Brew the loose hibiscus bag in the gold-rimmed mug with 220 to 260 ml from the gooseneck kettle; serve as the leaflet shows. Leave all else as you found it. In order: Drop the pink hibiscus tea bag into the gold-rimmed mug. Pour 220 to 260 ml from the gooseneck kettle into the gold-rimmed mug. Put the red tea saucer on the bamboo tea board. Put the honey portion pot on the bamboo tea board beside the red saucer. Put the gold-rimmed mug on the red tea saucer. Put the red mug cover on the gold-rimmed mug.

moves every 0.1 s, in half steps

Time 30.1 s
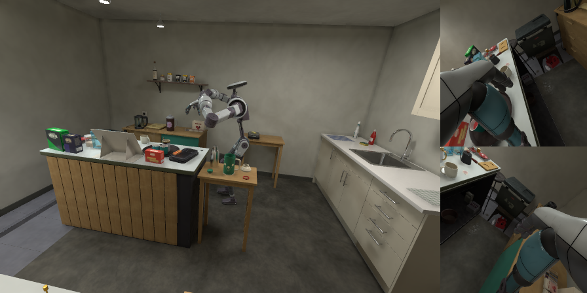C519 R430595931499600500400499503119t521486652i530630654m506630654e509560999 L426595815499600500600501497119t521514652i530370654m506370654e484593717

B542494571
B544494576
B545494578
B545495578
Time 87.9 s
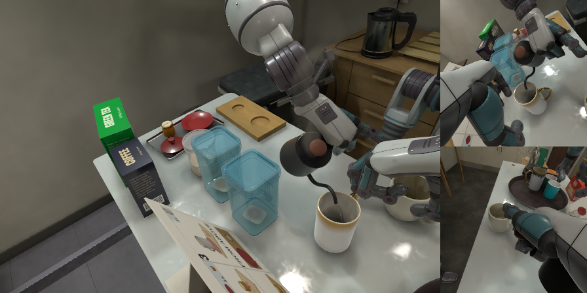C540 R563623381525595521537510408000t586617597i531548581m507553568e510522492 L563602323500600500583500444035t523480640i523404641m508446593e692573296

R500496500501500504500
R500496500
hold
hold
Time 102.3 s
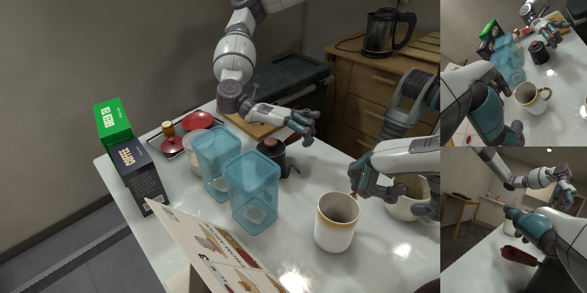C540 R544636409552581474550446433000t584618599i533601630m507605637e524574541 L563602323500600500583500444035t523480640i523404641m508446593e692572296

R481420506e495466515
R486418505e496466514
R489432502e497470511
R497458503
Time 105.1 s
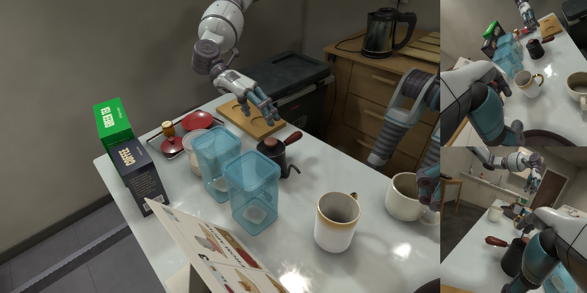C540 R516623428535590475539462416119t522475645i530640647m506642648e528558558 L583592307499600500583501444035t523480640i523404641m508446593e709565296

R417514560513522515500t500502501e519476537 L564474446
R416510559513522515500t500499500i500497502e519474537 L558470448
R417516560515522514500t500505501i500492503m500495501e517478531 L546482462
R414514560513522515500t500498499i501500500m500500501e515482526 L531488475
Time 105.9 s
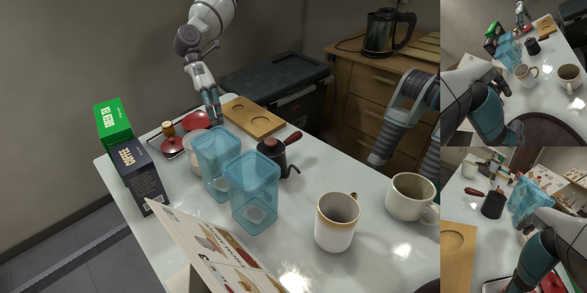C540 R480630454511598486514484402119t522477646i530639648m506639649e534550569 L595587297500600500583501444035t523480640i523404641m508446593e721559297

R419508556513520515500e506490510
R428510551512520513500e504490507
R447516539509516510500
R463506525507510507500
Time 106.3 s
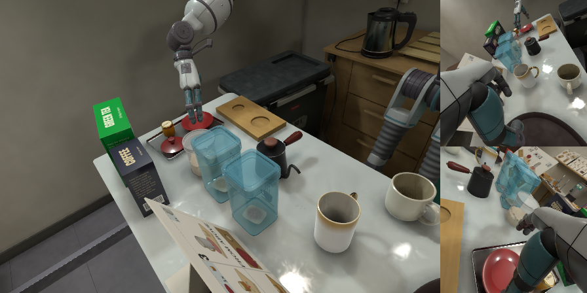C540 R466631464502600492503492400119t522477646i530639648m506639649e535549571 L595587297500600500583500444035t523480640i523404641m508446593e721559297

R481504512504506504500
hold
hold
hold
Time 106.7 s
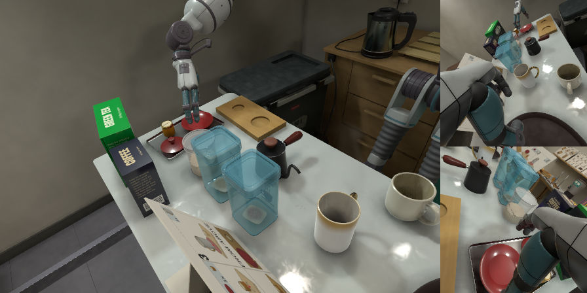C540 R464632465500600493501493400119t522477646i530639648m506639649e535549571 L595587297500600500583500444035t523480640i523404641m508446593e721559297

R500510500
R497524500
R496540501
R494550500
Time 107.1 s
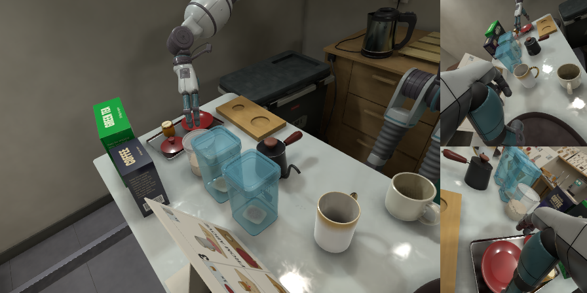C540 R464638465500600493501493400119t522477646i530639648m506639649e535550570 L595587297500600500583500444035t523480640i523404641m508446593e721559297

R497552500
R499546499
R501532501
R501518501
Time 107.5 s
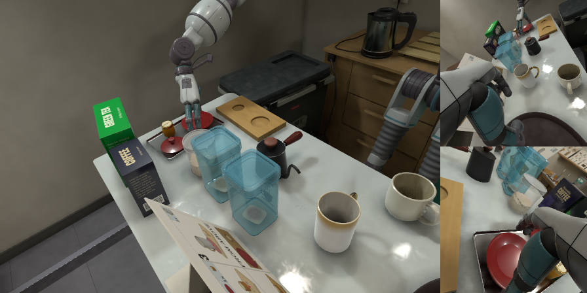C540 R463646465500600493501493400119t522477646i530639648m506639649e533553568 L595587297500600500583500444035t523480640i523404641m508446593e721559297

R500508500
hold
hold
hold
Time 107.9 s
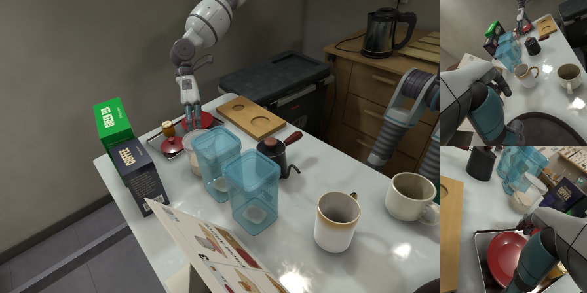C540 R463647465500600493501493400119t522477646i530639648m506639649e533554568 L595587297500600500583500444035t523480640i523404641m508446593e721559297

Rt500502502i500497502m500497502
Rt500506504i500493504m500493504
Rt500509505i500490505m500490505
Rt500511505i500489505m500489504
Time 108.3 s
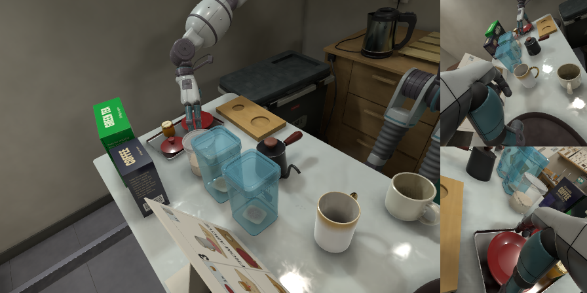C540 R463647465500600493501493400119t521483650i530631652m506632653e533554568 L595587297500600500583500444035t523480640i523404641m508446593e721559297

Rt500510504i500489503m500489502
Rt500497498i500491501m500490500
Ri500498501m500497500
Rt500505501i500498501m500501500
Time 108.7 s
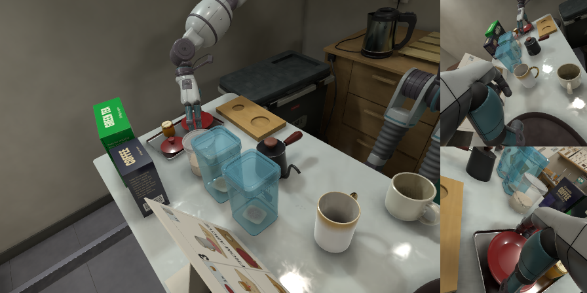C540 R463647465500600494501494400119t521481649i530626655m506623654e533554568 L595587297500600500583500444035t523480640i523404641m508446593e721559297

Rt500513505i500497502
Rt500516505i500494501m500501500
R500498500m500499500
R500492500t501510503i499492502m500497501
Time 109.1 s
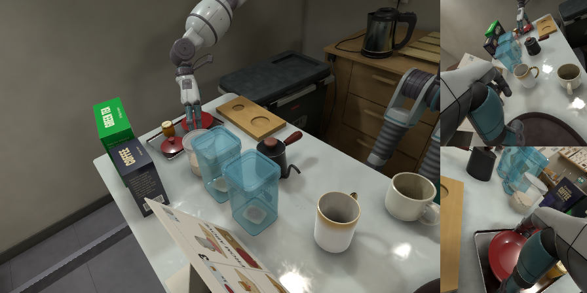C540 R463647465500600494501494400118t521488652i530627654m506626654e533554568 L595587297500600500583500444035t523480640i523404641m508446593e721559297

R506480498500498500500i499492502
R520470496500496500500t501507502
R542466493500492500500
R566470490500488500500
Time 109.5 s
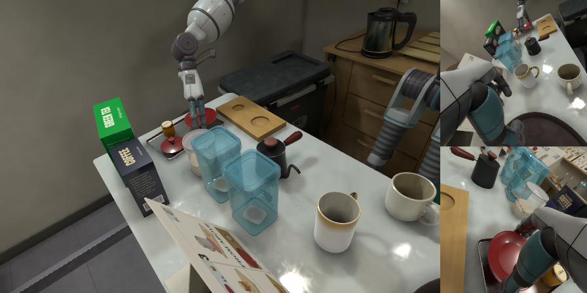C540 R469641464500600494505494400119t522487652i530626654m506625655e535552570 L595587297500600500583500444035t523480640i523404641m508446593e721559297

R585476484500484500500
R597482483500482500500
R602486482499482499500e518482524
R603488481499482499500t500509503m500498500e517480522
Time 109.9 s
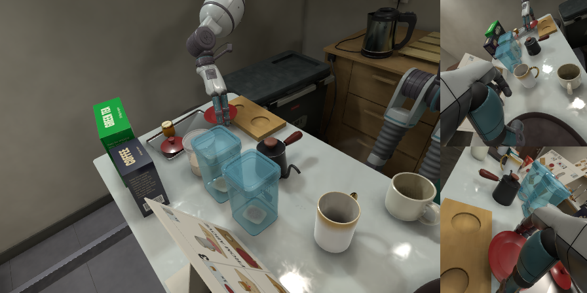C540 R489637460500600494518494402118t522487652i530626654m506625655e539548576 L595587297500600500583501444035t523480640i523404641m508446593e721559297

R602490479499482499500
R603492481500482497500
R600494483500484497500
R597498486500484497500
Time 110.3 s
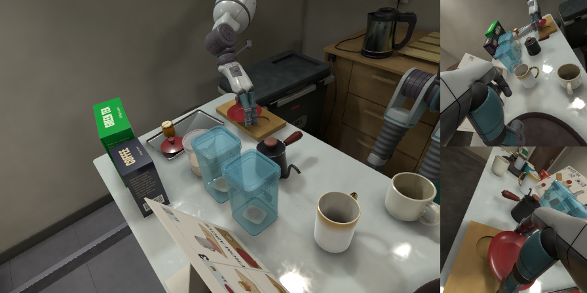C540 R510636456501600494529494405119t522486652i530626654m506625655e542546579 L595587297500600500583501444035t523480640i523404641m508446593e721559297

R581502489499486499500
R556502493499490499500
R531502496499494499500
R513502499
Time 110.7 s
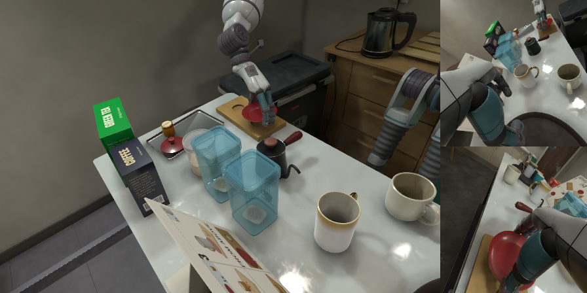C540 R521637455502600493536493407119t522486652i530626654m506625655e543546580 L595587297500600500583500444035t523480640i523404641m508446593e721559297

hold
hold
hold
R501506499t499510503i500493502
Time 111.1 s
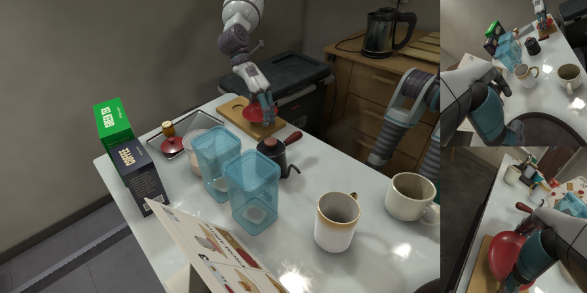C540 R521637455502600493536493407119t522486652i530626654m506625655e543546580 L595587297500600500583500444035t523480640i523404641m508446593e721559297

R503512500
R504520502
R503526503
R503526500
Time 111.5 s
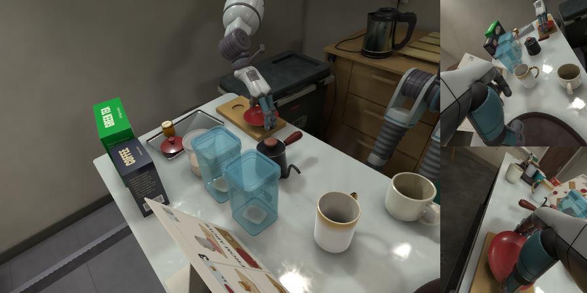C540 R522642455503600493536493407119t521486652i530627654m506625655e543547580 L595587297500600500583500444035t523480640i523404641m508446593e721559297

R500522500
R500514500
R500510500
hold
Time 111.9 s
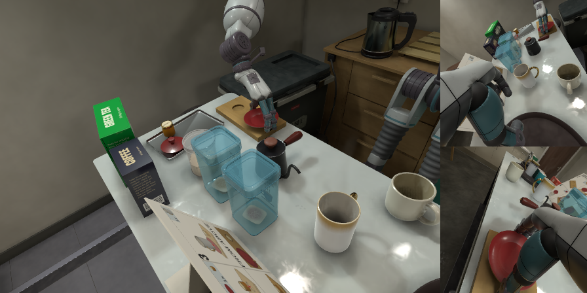C540 R522643455502600493535493407119t520486652i530627654m506625655e542548579 L595587297500600500583500444035t523480640i523404641m508446593e721559297

hold
hold
Rt500505502i500496501m500499500
Rt499500500i500499500m500501500
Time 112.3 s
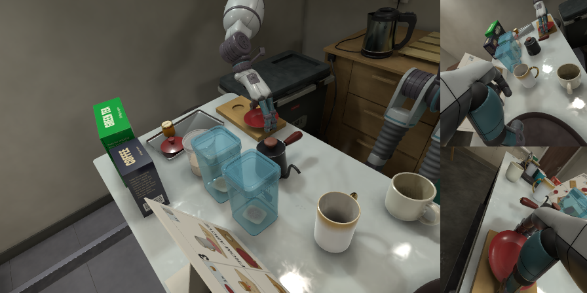C540 R522643455503600493535493407119t520486652i530627654m506625655e542548579 L595587297500600500583500444035t523480640i523404641m508446593e721559297

Rt500499500i500501500
R499508501
Rt500499500i500501500m500502500
Rm500502500
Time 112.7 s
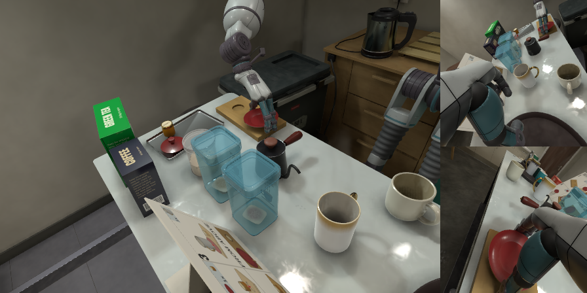C540 R522644455502600494536493407119t521484651i530630653m506626655e542548579 L595587297500600500583501444035t523480640i523404641m508446593e721559297

Rt500494497i500503498m500506499
Rt501492495i500509495m500510496
Rt501488492i499512493m500510495
Rt501490493i499512492m500507496
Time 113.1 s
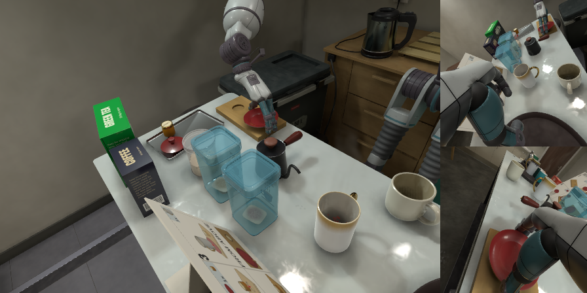C540 R522644455502600493536493407119t521474645i530636651m506636651e542548579 L595587297500600500583500444035t523480640i523404641m508446593e721559297

Rt500495497i500513491
Rt500503503i500504497
Rt500506503i500497501
Rt501505502i500493504
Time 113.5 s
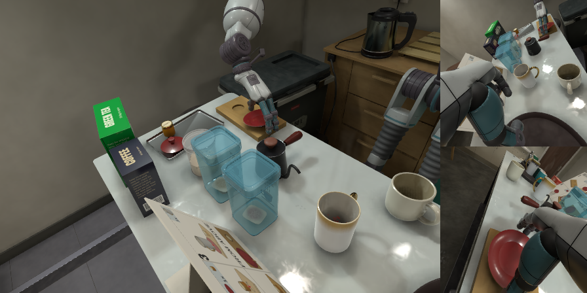C540 R522644455502600493536493407119t521475646i530641647m506638650e542548579 L595587297500600500583500444035t523480640i523404641m508446593e721559297

Rt503504501
Rt502503501
Rt502503501
R501500499t500502501
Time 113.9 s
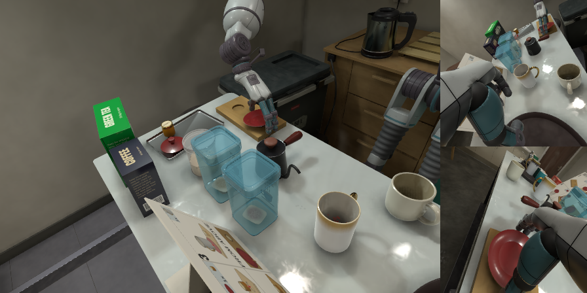C540 R522644455502600493536493407119t523478647i530638649m506638650e542548579 L595587297500600500583500444035t523480640i523404641m508446593e721559297

Rt499502500
hold
Rt498502500
hold
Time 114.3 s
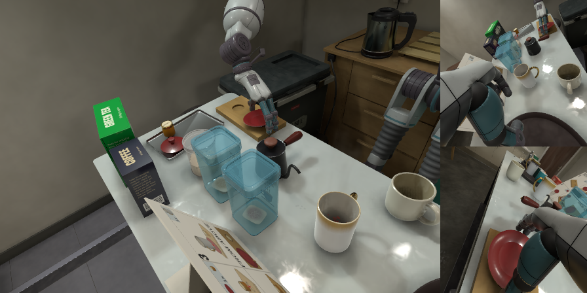C540 R522644455502600493536493407119t522479647i530638649m506638650e542548579 L595587297500600500583500444035t523480640i523404641m508446593e721559297

R500498503t499500500
R500498506t499500500
R501496507t499499500
R501496507t500499500
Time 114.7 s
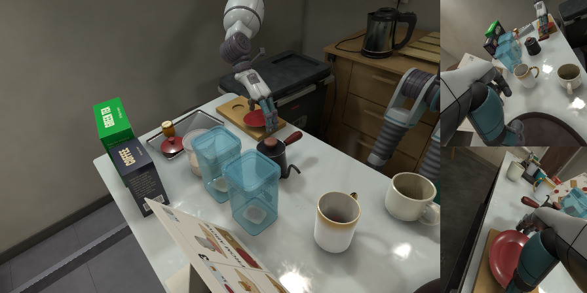C540 R522644456502600493536493407119t521479647i530638649m506638650e543548580 L595587297500600500583500444035t523480640i523404641m508446593e721559297

R498498507t500499500
R497500508
R497500508
hold
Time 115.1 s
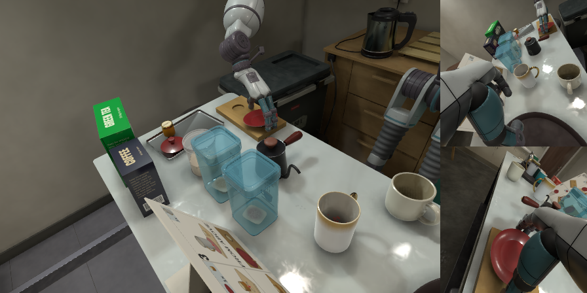C540 R521643458502600493536493407119t521478647i530638649m506638650e544547581 L595587297500600500583500444035t523480640i523404641m508446593e721559297

R500500503
hold
R499500501
hold
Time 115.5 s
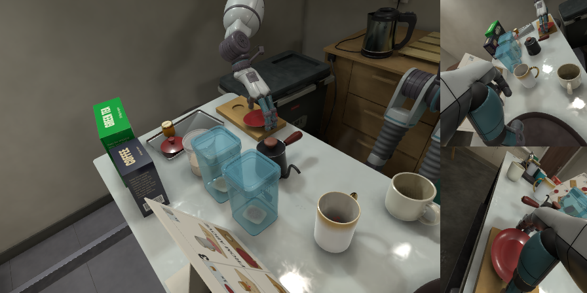C540 R521643458502600493536493407119t521478647i530638649m506638650e544547581 L595587297500600500583500444035t523480640i523404641m508446593e721559297

hold
hold
R501500501
R500500503
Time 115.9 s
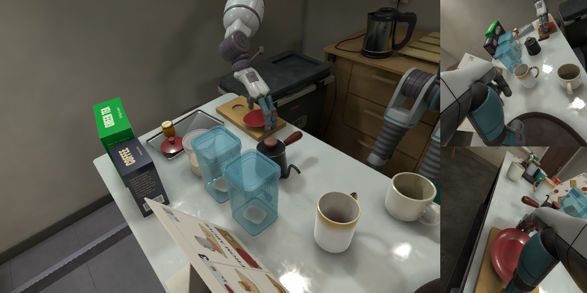C540 R521643458502600493536493407119t521478647i530638649m506638650e544547581 L595587297500600500583500444035t523480640i523404641m508446593e721559297

R498500504
R498502504
hold
hold
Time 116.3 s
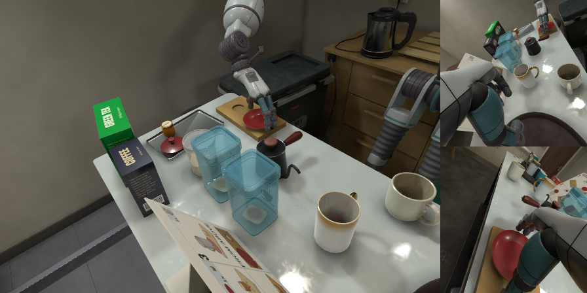C540 R521644459502600493536493407119t521478647i530638649m506638650e544547581 L595587297500600500583500444035t523480640i523404641m508446593e721559297

hold
R499486499t500503502i500497502m500497502
R496474496501502499500t500506504i500494504m500493504
R485464495503508500500t500509505i500491505m500490504
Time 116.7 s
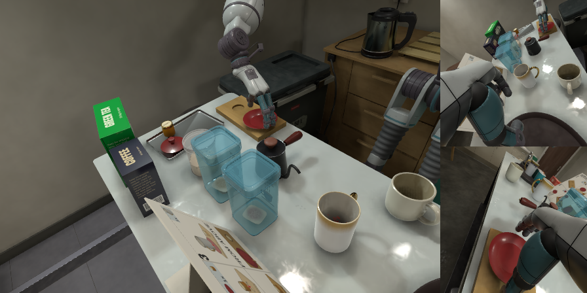C540 R520640458503600494535493406119t521481650i530635651m506634653e544546581 L595587297500600500583500444035t523480640i523404641m508446593e721559297

R469464495503518500500t500511504i500489504m500489503
R449468497500526500500t500512502i500488502m500489501
R434480497500532500500t500510501i500490501m500490500
R426490498501538499500t500505500i500492500m500490500
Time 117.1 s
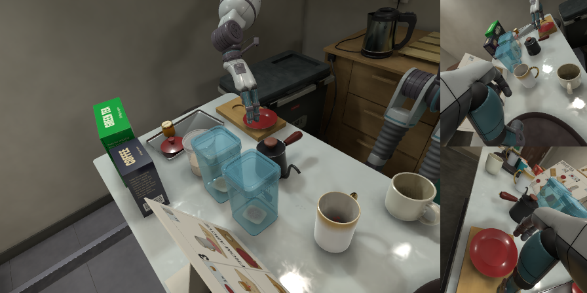C540 R509634458502600494516494401104t521495653i530620655m506620654e545545582 L595587297500600500583500444035t523480640i523404641m508446593e721559297

R424492498503538500500t500503500i500491500m500490500
R421490498501538501500t500505500i500490500m500489500
R422490497501538501500t500508500i500489500m500489500
R424490498501538501500t500510500i500489500m500489500
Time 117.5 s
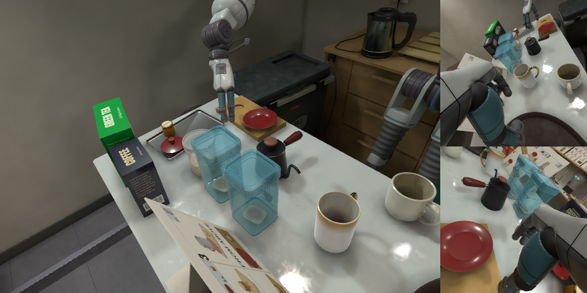C540 R493633457502600495488496401085t521502653i529608655m506607654e544545581 L595587297500600500583500444035t523480640i523404641m508446593e721559297

R424490498501538501500t500511500i500489500m500490500
R424490498501538501500t500511500i500495500m500495500e485498484
R422490497503538503500t500511500i500496500m500496500
R422488497503540503500i500495500m500497500
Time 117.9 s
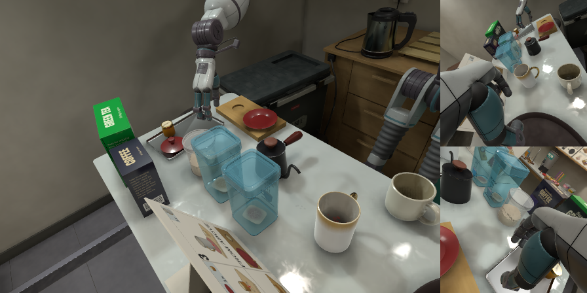C540 R477630457500600496462497408064t521515653i529600655m506599654e541545578 L595587297500600500583500444035t523480640i523404641m508446593e721559297

R425492497503540500500t500499500i500499500m500499500
R422490497503538500500t500501500i500499500
R421490498503538503500t500501500i500501500
R422490497503538503500
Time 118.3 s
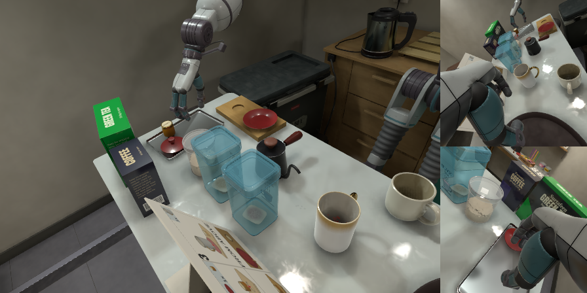C540 R461628457500600498438499422061t521517653i529598655m506599654e537547573 L595587297500600500583500444035t523480640i523404641m508446593e721559297

R424490498503538503500
R424488498503538503500
R424488498504538502500e472502463
R426488498504536502500e470502457
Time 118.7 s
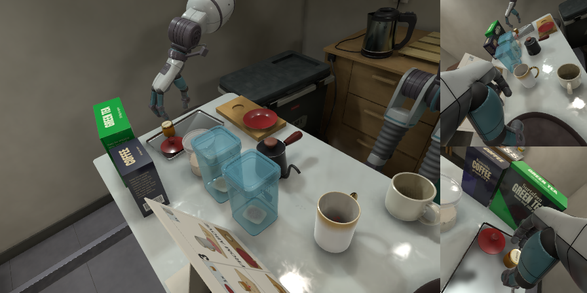C540 R445626457501600499419500441061t521517653i529598655m506599654e532549566 L595587297500600500583500444035t523480640i523404641m508446593e721559297

R432490496503534503500e474504462
R448496498501526501500
R467502499501518501500
R484500500
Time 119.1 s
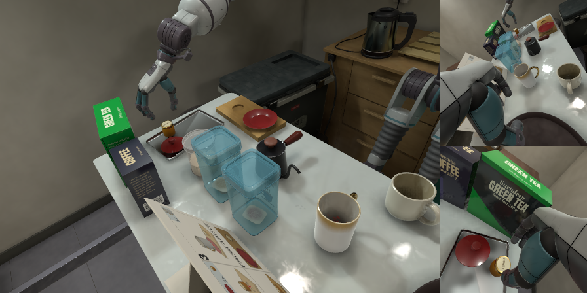C540 R436625457500600500410500456061t521517653i529598655m506599654e527550560 L595587297500600500583500444035t523480640i523404641m508446593e721559297

R496500498
hold
R500500500
R500502500
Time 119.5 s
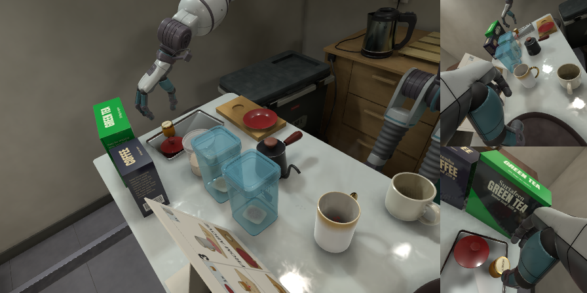C540 R436625457500600500410500456061t521517653i529598655m506599654e527550559 L595587297500600500583500444035t523480640i523404641m508446593e721559297

R500510500
R501520501
R500536503
R498550504
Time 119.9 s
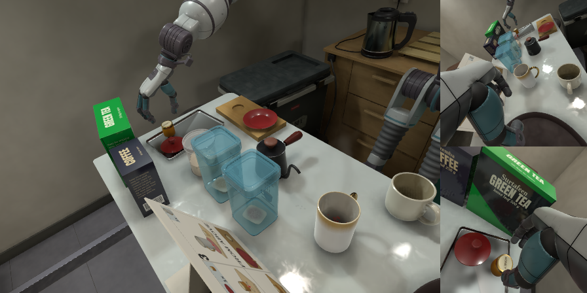C540 R436630457500600500410500456061t521517653i529598655m506599654e527551559 L595587297500600500583500444035t523480640i523404641m508446593e721559297

R500556503
R500554500
R500548500
R500540500
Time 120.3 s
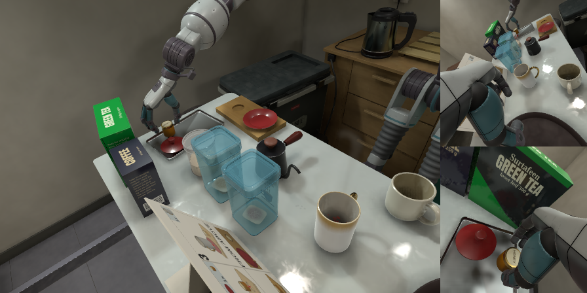C540 R435641457500600500410500456061t521517653i529598655m506599654e527555557 L595587297500600500583500444035t523480640i523404641m508446593e721559297

R500526500
R500514500
R500508500e497494497
Re497494497
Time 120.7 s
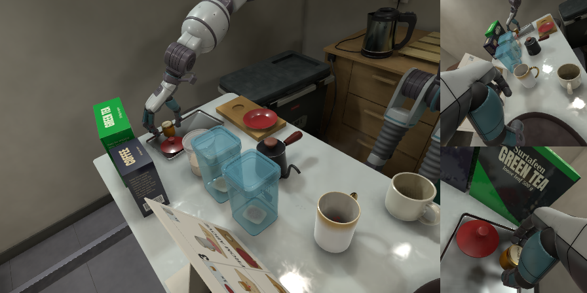C540 R435644457500600500410500456061t521517653i529598655m506599654e526556556 L595587297500600500583500444035t523480640i523404641m508446593e721559297

hold
hold
Rt500502500i500498500m500498500
Rt500505500i500495500m500495500
